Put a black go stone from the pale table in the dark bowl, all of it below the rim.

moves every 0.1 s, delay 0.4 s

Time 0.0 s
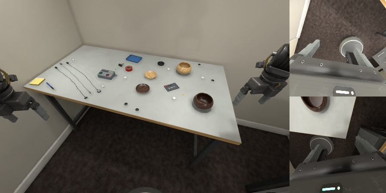C547 R617602335500600500600500507110e636503283 L391602316500600500600500507110e364503268

hold
B500500503
B500500510
B500500521
L499500499 B500500532
R498499501 B500500541
B500500550
L499500499 B500500559
R499500500 L499500499 B500500565
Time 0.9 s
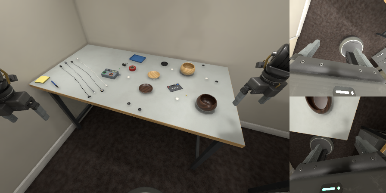C547 R617602335500600500600500507110e636503281 L391602316500600500600500507110e365503270

B500500571
B500500576
B500500579
L499500499 B500500581
B500500581
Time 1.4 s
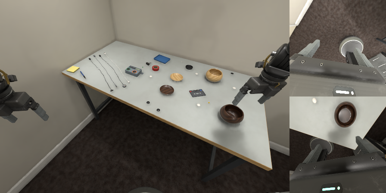C547 R616602335500600500600500507110e637503280 L390602316500600500600500507110e365503271

B500500579
B500500577
R500500500 B500500575
B500500569
B500500563
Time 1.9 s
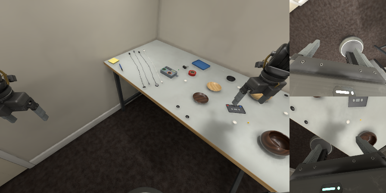C547 R617602335500600500600500507110e637503279 L390602316500600500600500507110e366503271

B500500555
R501500499 L501499501 B500500546
B500500538
R502500499 B500500528
L501500500 B500500518
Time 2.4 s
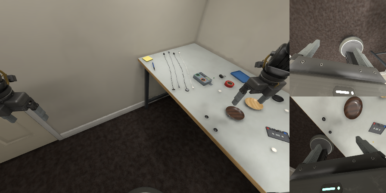C547 R616602335500600500600500507110e637503281 L390602316500600500600500507110e365504270

R502500499 L502500501
hold
hold
R500500500
hold
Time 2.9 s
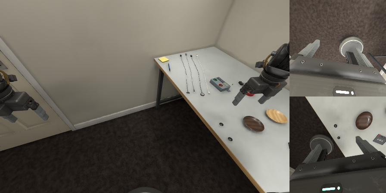C547 R617602335500600500600500507110e636503283 L391602316500600500600500507110e365503268

hold
R500504497500500500487
R500510494500500500474
R500519490
R500526486500500500470
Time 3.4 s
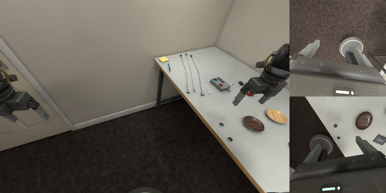C547 R617602335500600500600500507110e636503283 L391602316500600500600500507110e365503268

R500534481
R499539478500500500486
R500542476
R499541477500500500487
R499537480
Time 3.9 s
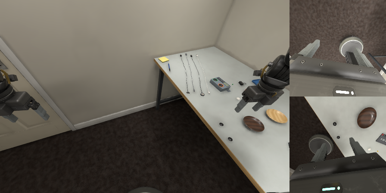C547 R617611330500600500600500507072e638507283 L391602316500600500600500507110e365503268

R499531483
R500521488
R500512492
R500506496
hold
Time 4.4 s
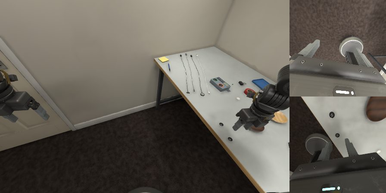C547 R616632319500600499600500507046e644519284 L391602316500600500600500507110e364503268

R500500500
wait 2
R499506501
R499513501
R499524501
R499531502
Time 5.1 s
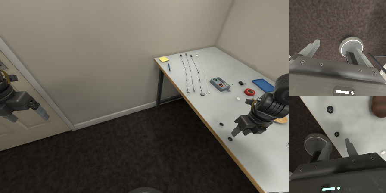C547 R616637316500600500600500507046e645523284 L391602316500600500600500507110e365503268

R499531502
R499526501
R500518500
R500512499
hold
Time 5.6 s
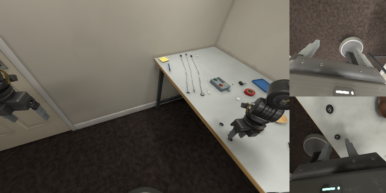C547 R616646317500600499600500507046e644529289 L391602316500600500600500507110e365503268

R500502500
hold
R500500500500500500460
R500500500500500500460
R500500500500500500460
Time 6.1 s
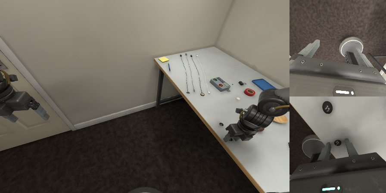C547 R615655317500600500600500507046e642535293 L391602316500600500600500507110e365503268

hold
hold
hold
hold
hold
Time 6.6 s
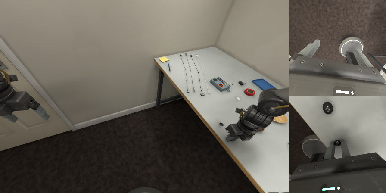C547 R615655317500600500600500507020e642535293 L391602316500600500600500507110e365503268

R500493500
R501485500
R501474499
R501465497
R507458491
R514458484
R522468477
R527481471
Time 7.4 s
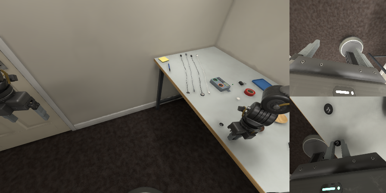C547 R616649317500600500600500507020e644531290 L391602316500600500600500507110e364503268

R529491468e520506450
R530498466e512497457
R531501465e504484464
R533501462
R535500460
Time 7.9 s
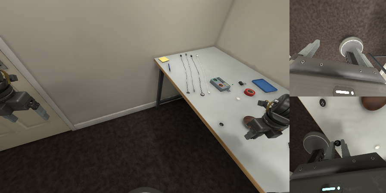C547 R625631306499600500600501507020e655526263 L391602316500600500600500507110e365503268

R536501460
R537502460
R537501460
R536501460
R535501460
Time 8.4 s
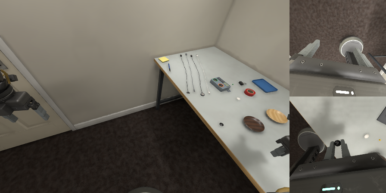C547 R641631289500600500600500507020e655517248 L391602316500600500600500507110e365503268

R535501460
R536501460
R536501461
R536501460
R534501462
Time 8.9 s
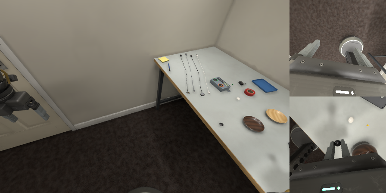C547 R659632268500600500600500507020e652508237 L391602316500600500600500507110e365503268

R531500465
R525501472
R518501480
R511500488
R505500495
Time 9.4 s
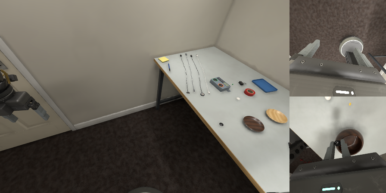C547 R678633247500600500600500507020e651507229 L391602316500600500600500507110e364503268

R501500499
hold
hold
R500504501
R501509502
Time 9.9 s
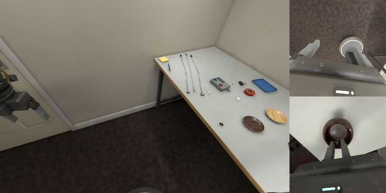C547 R686633237500600500600500507020e652509227 L391602316500600500600500507110e364503268

R501518503
R502524504
R501530503
R501531502
R500526501
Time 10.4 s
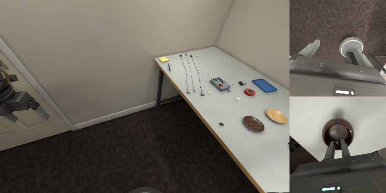C547 R687637238500600500600500507020e654513228 L391602316500600500600500507110e365503268

R500518501
R500512500
R500509500
hold
hold
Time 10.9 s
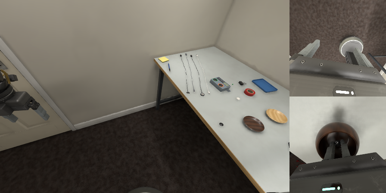C547 R687650239500600500600500507020e657523230 L391602316500600500600500507110e364503268

hold
hold
R499500500500500500512
hold
hold
hold
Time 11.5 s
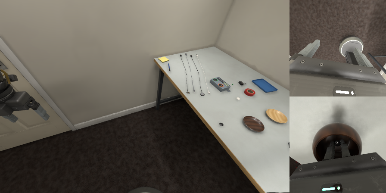C547 R687653239500600500600500507020e658526231 L391602316500600500600500507110e364503268

R500497499
R500491500
R500480500
R500469500
R500458500
R500450500
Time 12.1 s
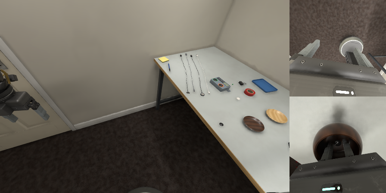C547 R687653239500600500600500507032e658526231 L391602316500600500600500507110e364503268

R499450499
R500454500e482465498
R500465500
R500476501
R501487500
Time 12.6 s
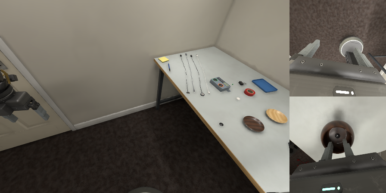C547 R687632239500600500600500507032e651507227 L391602316500600500600500507110e365503268

R501495500
R500499500
hold
R500500500
hold
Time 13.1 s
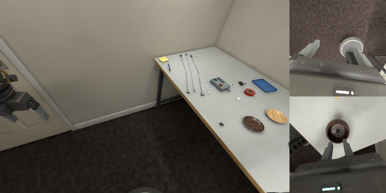C547 R687618239500600500600500507032e646499227 L391602316500600500600500507110e365503268

hold
hold
hold
hold
hold
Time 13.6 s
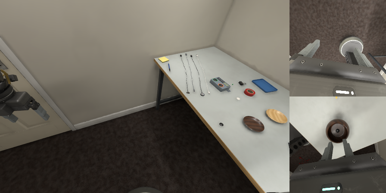C547 R687618239500600500600500507032e646499227 L391602316500600500600500507110e365503268

hold
hold
hold
hold
hold
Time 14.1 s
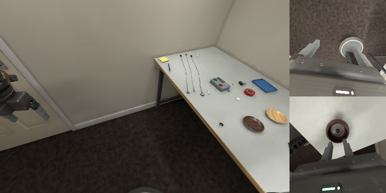C547 R687618239500600500600500507032e646499227 L391602316500600500600500507110e364503268

done
